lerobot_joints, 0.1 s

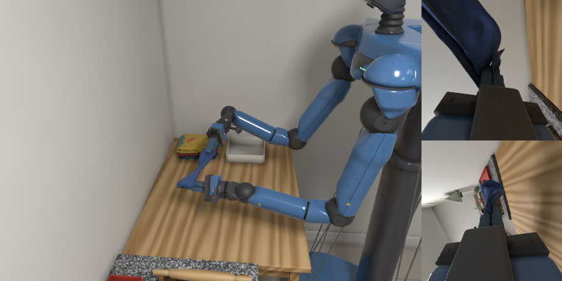R joints 6 21 94 64 -88 28, 615 -72 234, 31 87 -38, -13 -35 -93, 8. L joints -12 4 95 5 -12 -120, 672 90 181, 97 -22 -6, 4 42 -90, 7. Torso joints 658. Base. Camera 422 1095 937, 13 -87 -48, -99 -13 -5
{"right_j1.pos": 6.3, "right_j2.pos": 20.9, "right_j3.pos": 94.3, "right_j4.pos": 64.3, "right_j5.pos": -87.9, "right_j6.pos": 28.4, "right_grip.pos": 8, "left_j1.pos": -11.6, "left_j2.pos": 4.0, "left_j3.pos": 94.7, "left_j4.pos": 4.8, "left_j5.pos": -12.0, "left_j6.pos": -119.8, "left_grip.pos": 7, "t1.pos": 658.0, "forward.pos": 0.0, "left.pos": 0.0, "turn_left.pos": 0.0}

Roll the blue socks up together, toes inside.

{"right_j1.pos": 5.7, "right_j2.pos": 20.6, "right_j3.pos": 94.3, "right_j4.pos": 64.1, "right_j5.pos": -87.3, "right_j6.pos": 28.3, "right_grip.pos": 7, "left_j1.pos": -10.7, "left_j2.pos": 3.9, "left_j3.pos": 94.5, "left_j4.pos": 16.1, "left_j5.pos": -12.2, "left_j6.pos": -122.7, "left_grip.pos": 6, "t1.pos": 658.0, "forward.pos": 0.0, "left.pos": 0.2, "turn_left.pos": 0.0}
